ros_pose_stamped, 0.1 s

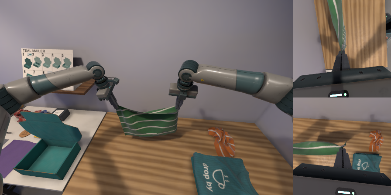R 674 -96 1232, 26 0 -97, -7 -100 -1, 2. L 656 275 1207, 16 -18 -97, -99 -5 -15, 2. Base. Head 8 36. Camera 144 13 1674, 80 11 -59, 14 -99 0
right_pose: {position: {x: 0.6739, y: -0.0963, z: 1.2324}, orientation: {x: -0.991, y: 0.035, z: -0.131, w: 0.003}}
right_gripper: {position: 0.0024}
left_pose: {position: {x: 0.6557, y: 0.2746, z: 1.2066}, orientation: {x: 0.714, y: -0.690, z: 0.120, w: 0.010}}
left_gripper: {position: 0.0019}
base: {forward: 0.0000, left: 0.0000, turn_left: 0.000}
head: {pan: 0.139, tilt: 0.630}

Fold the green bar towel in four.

right_pose: {position: {x: 0.6830, y: -0.0962, z: 1.2178}, orientation: {x: -0.992, y: 0.009, z: -0.127, w: 0.001}}
right_gripper: {position: 0.0013}
left_pose: {position: {x: 0.6768, y: 0.2797, z: 1.2097}, orientation: {x: 0.706, y: -0.699, z: 0.093, w: -0.057}}
left_gripper: {position: 0.0003}
